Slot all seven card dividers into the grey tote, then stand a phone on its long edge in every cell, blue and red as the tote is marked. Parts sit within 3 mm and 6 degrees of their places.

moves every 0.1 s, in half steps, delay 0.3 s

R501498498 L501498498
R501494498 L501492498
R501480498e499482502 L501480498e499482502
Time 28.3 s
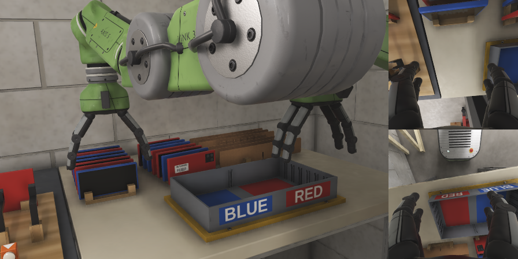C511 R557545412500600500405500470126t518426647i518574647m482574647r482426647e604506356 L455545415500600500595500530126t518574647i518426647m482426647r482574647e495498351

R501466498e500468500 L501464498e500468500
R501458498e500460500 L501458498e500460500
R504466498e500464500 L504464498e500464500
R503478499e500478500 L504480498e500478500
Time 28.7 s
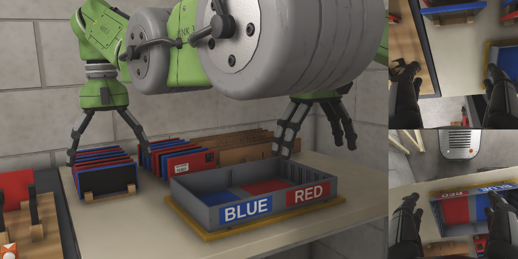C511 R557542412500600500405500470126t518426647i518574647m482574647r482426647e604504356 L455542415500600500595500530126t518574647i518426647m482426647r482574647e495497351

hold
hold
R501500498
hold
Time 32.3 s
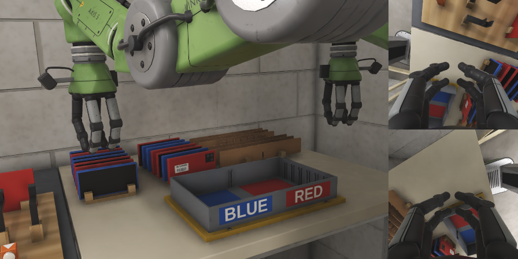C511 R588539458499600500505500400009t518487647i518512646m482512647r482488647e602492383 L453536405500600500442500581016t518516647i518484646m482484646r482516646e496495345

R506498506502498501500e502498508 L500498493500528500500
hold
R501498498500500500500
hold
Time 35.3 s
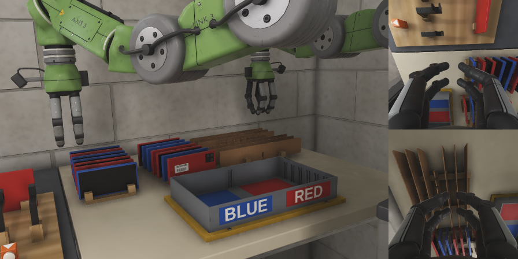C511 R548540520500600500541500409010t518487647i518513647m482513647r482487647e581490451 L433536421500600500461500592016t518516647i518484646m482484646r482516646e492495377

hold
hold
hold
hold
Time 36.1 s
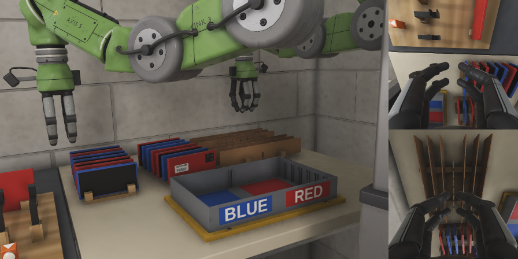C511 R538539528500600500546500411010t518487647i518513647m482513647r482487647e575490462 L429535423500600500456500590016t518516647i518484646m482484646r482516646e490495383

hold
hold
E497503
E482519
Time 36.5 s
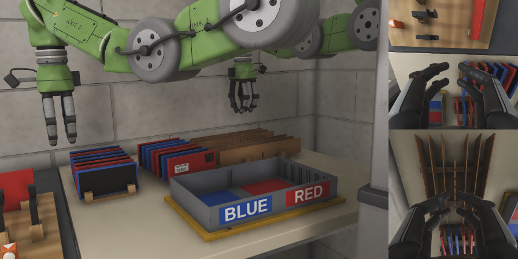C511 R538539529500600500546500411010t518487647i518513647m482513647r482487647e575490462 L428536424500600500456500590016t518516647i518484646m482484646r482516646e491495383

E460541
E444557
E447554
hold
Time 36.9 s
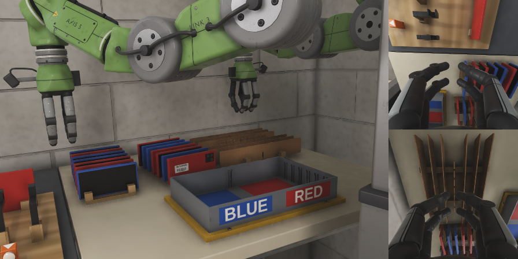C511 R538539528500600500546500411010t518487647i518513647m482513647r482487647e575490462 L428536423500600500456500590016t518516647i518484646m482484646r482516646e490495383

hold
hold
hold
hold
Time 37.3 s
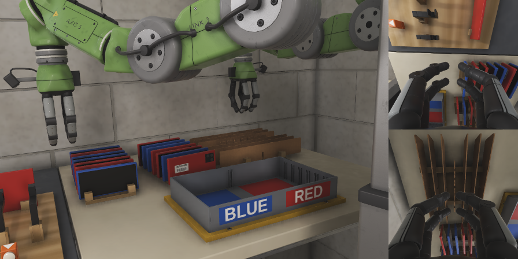C511 R538539529500600500546500411010t518487647i518513647m482513647r482487647e575490462 L429536423500600500456500590016t518516647i518484646m482484646r482516646e491495383

hold
hold
R502516497
R502534497
R502550497
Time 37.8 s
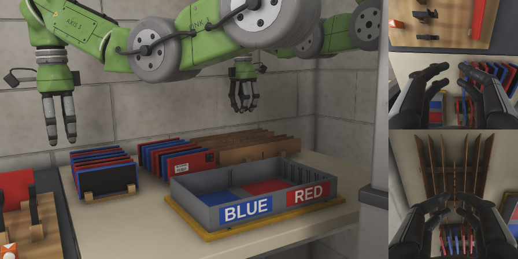C511 R538539529500600500546500411010t518487647i518513647m482513647r482487647e575490462 L428536423500600500456500590016t518516647i518484646m482484646r482516646e490495383

R501554498
R500548497
R500534497
R502516497
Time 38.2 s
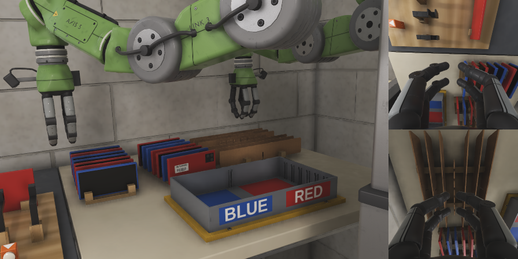C511 R538547528500600500546500411010t518487647i518513647m482513647r482487647e575494461 L429536423500600500456500590016t518516647i518484646m482484646r482516646e490495383

hold
hold
hold
hold
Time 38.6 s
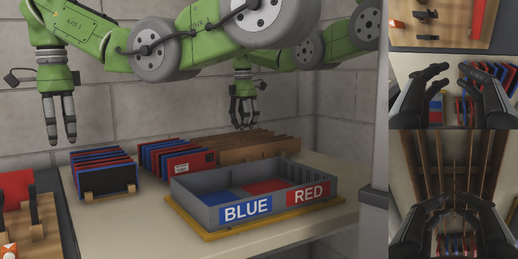C511 R538554528500600500546500411010t518487647i518513647m482513647r482487647e575497461 L428536423500600500456500590016t518516647i518484646m482484646r482516646e490495383

R510506500500502500500
R519514502
R517530501500502500500
R508544499
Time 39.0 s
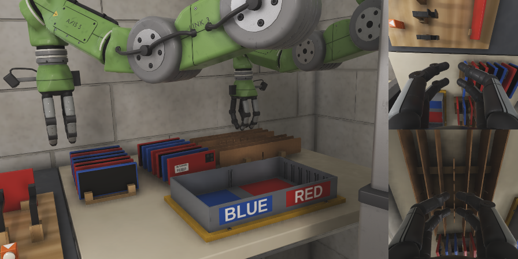C511 R539554528500600500545500411010t518487647i518513647m482513647r482487647e575497460 L428536423500600500456500590016t518516647i518484646m482484646r482516646e490495383

R501542498
R501530498
R501516498
R501508498
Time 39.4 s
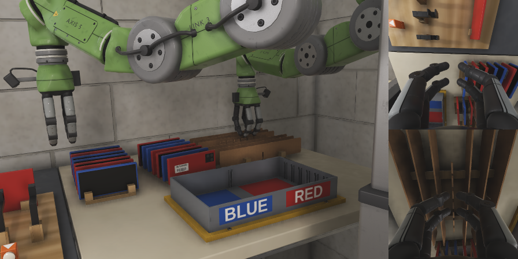C511 R541562528500600499544499410010t518487647i518513647m482513647r482487647e576500460 L429536423500600500456500590016t518516647i518484646m482484646r482516646e490495383

hold
hold
hold
Rt500506500i500495500m500494500r500506500
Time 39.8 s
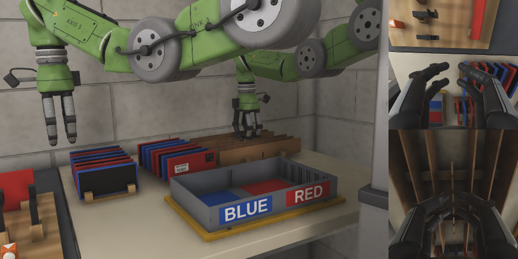C511 R540564528500600500544500410010t518487647i518513647m482513647r482487647e576501460 L428536423500600500456500590016t518516647i518484646m482484646r482516646e490495383

hold
Rt500506500i500495500m500494500r500506500
Rt500505500i500495500m500494500r500506500
Rt500505498i500493497m500492497r500508497
Rt500513493i500481490m500480489r500519489
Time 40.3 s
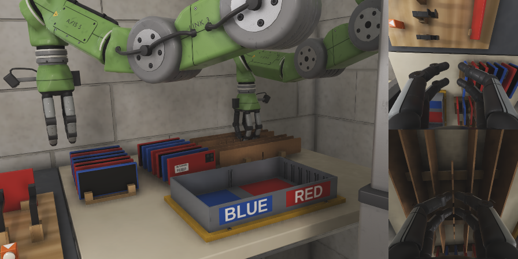C511 R540564529500600500545500410001t518492647i518509647m482509647r482491647e576501460 L428536423500600500456500590016t518516647i518484646m482484646r482516646e490495383

R501492498t500520487i500471481m500470480r500529480
R501474498t500522486i500470480m500469479r500531479
R501448498t500521487i500471481m500470480r500530481
R501420498i500471482
R500416480500504500500t500520488
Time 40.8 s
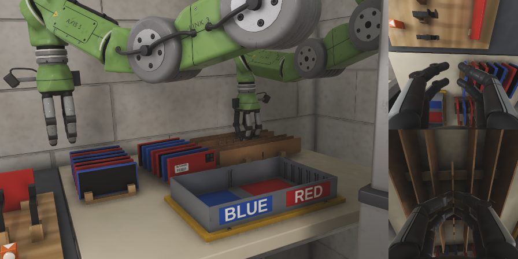C511 R540563529500600500545500411000t518494646i518507646m482506646r482494646e576501460 L428536423500600500456500590016t518516647i518484646m482484646r482516646e490495383

R496432446500512500500m500470481
R493458421498522499500
R492480415498530499500
R492494418498536499500
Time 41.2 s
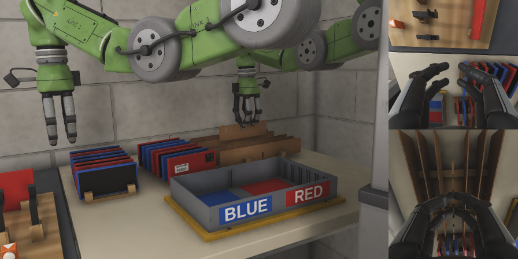C511 R540548526499600501543501410000t518494646i518507646m482506646r482494646e577496456 L428536424500600500456500590016t518516647i518484646m482484646r482516646e490495383

R493500421497538500500
R492502423497540500500
R492502423497540500500
R493502421498540499500
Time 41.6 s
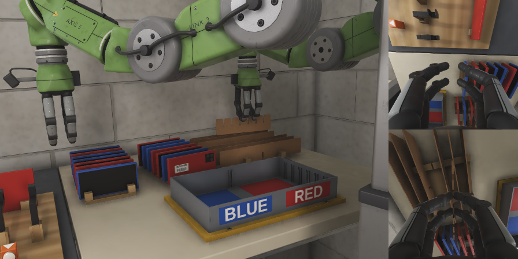C511 R539544509500600501522501402000t518494646i518507646m482506646r482494646e581498445 L429536423500600500456500590016t518516647i518484646m482484646r482516646e490495383

R494502420498538499500
R494502420497538500500e527506462
R493500421497540500500e527504465
R492500423497540500500
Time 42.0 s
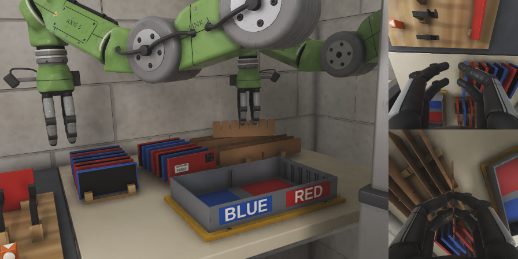C511 R537544493500600501493501400000t518494646i518507646m482506646r482494646e587501435 L428536423500600500456500590016t518516647i518484646m482484646r482516646e490495383

R492502423497538500500
R492502423499538502500
R494502422500540500500
R494500422498540499500
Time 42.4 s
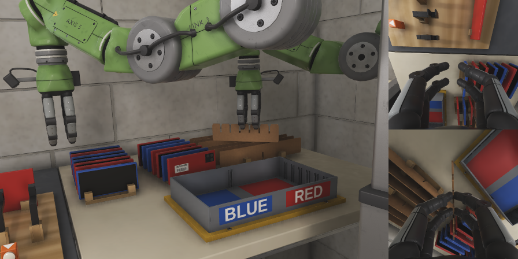C511 R535544477500600501466501406000t518494646i518507646m482506646r482494646e593503429 L428536423500600500456500590016t518516647i518484646m482484646r482516646e490495383

R493500421497538500500
R493500421497538500500
R494500422497538500500
R494502422497538500500
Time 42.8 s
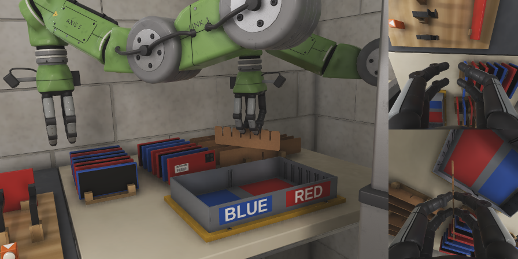C511 R534544463500600501444501417000t518494646i518507646m482506646r482494646e597505426 L428536423500600500456500590016t518516647i518484646m482484646r482516646e490495383

R494504422499538502500e515506507
R493510424499536502500e511502509
R493518424497532500500e507508511
R494524432497524500500
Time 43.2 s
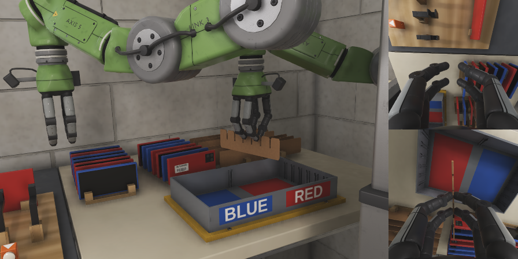C511 R532545445500600501421500439000t518494646i518507646m482506646r482494646e602508426 L428536423500600500456500590016t518516647i518484646m482484646r482516646e490495383

R495526451497514500500e501512508
R498520470
hold
hold
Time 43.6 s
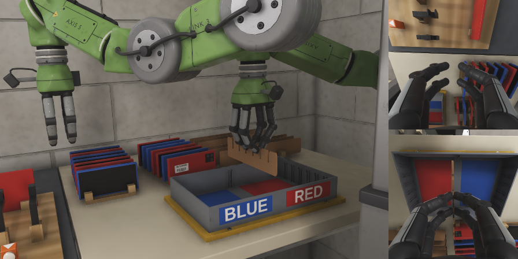C511 R530549431500600501410500456000t518494646i518507646m482506646r482494646e603510428 L428536423500600500456500590016t518516647i518484646m482484646r482516646e490496383

hold
hold
R501500498
hold
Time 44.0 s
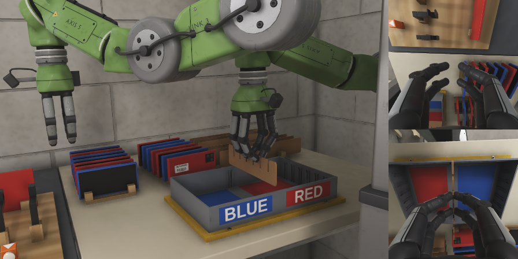C511 R530550428500600500410500457000t518494646i518507646m482506646r482494646e604510428 L428536423500600500456500590016t518516647i518484646m482484646r482516646e490496383

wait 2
R504500498
R506504499502498501500
R506510499
R503512500
R503512500
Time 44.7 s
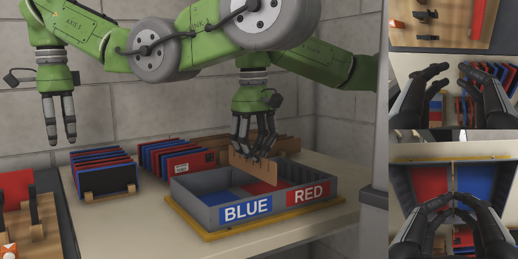C511 R530551428500600500410500457000t518494646i518507646m482506646r482494646e604511428 L428536423500600500456500590016t518516647i518484646m482484646r482516646e490496383

R503510500
R501510498
R501510498
R503512500
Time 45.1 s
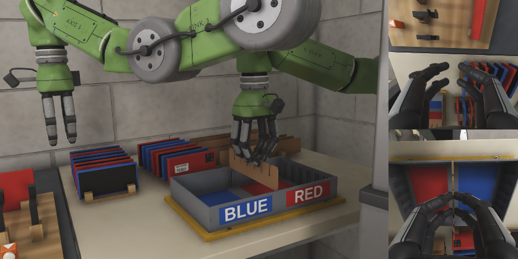C511 R530553428500600500410500456000t518494646i518507646m482506646r482494646e604512428 L428536423500600500456500590016t518516647i518484646m482484646r482516646e490496383

R503510500500500500500
R501510498501500498500
R501510498
R502512497
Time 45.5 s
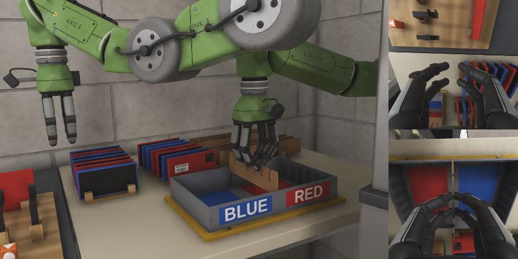C511 R530556428500600500410500456000t518494646i518507646m482506646r482494646e605513428 L428536423500600500456500590016t518516647i518484646m482484646r482516646e490496383

R504512498
R503512500
R501510498503502500500
R501510498
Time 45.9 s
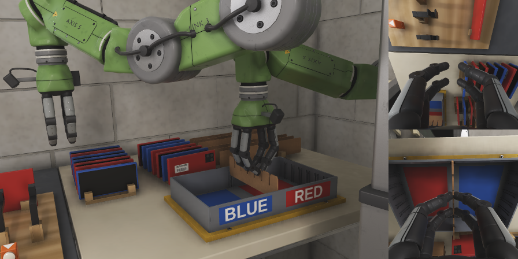C511 R530558428501600501410501456000t518494646i518507646m482506646r482494646e605514428 L428536423500600500456500590016t518516647i518484646m482484646r482516646e490496383

R501510498
R503512500
R503512500
R503510500500502500500
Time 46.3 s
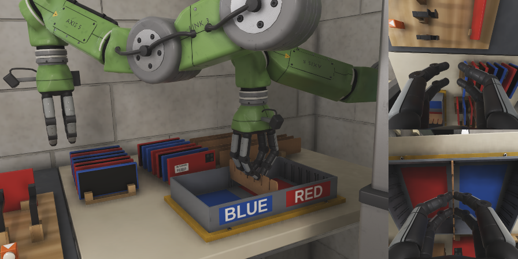C511 R530561428501600502410502457000t518494646i518507646m482506646r482494646e605515429 L428536423500600500456500590016t518516647i518484646m482484646r482516646e490496383

R501510498
R501512498
R503512500
R503510500
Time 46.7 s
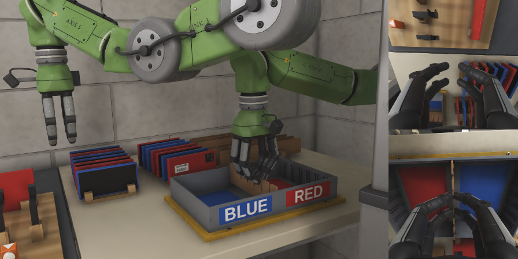C511 R530563428501600502409502458000t518494646i518506646m482506646r482494646e605516429 L428536423500600500456500590016t518516647i518484646m482484646r482516646e490496383

R501508498
R501504498
hold
hold
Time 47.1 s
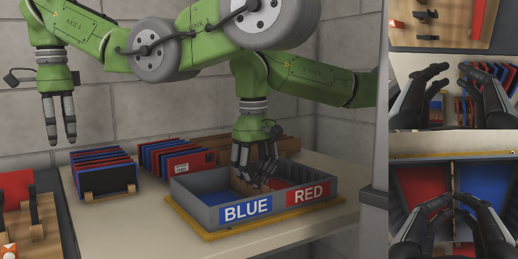C511 R530566428501600502409502458000t518494646i518506646m482506646r482494646e605517429 L428536423500600500456500590016t518516647i518484646m482484646r482516646e490496383

Rt500513494i500482491m500481490r500519490
Rt500502499i500497499m500496499r500504499
Rt500499500i500501500m500501500r500499500
Rt500499500i500501500m500501500r500499500
Rt500499499i500501499m500501499r500499499
Rt500498499i500502499m500502499r500498499
Rt500496500i500504500m500503500r500496500
Rm500503500
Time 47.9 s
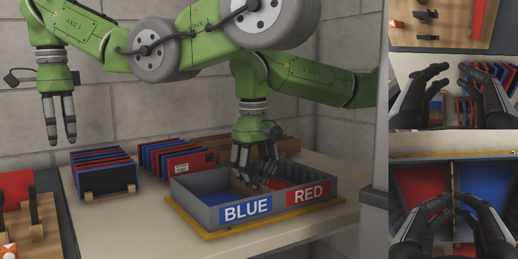C511 R530566428501600502409502458001t518491646i518509646m482509647r482492647e605517429 L428536423500600500456500590016t518516647i518484646m482484646r482516646e490496383

Rm500503500
Rm500502500r500498500
R503498500
R503492500
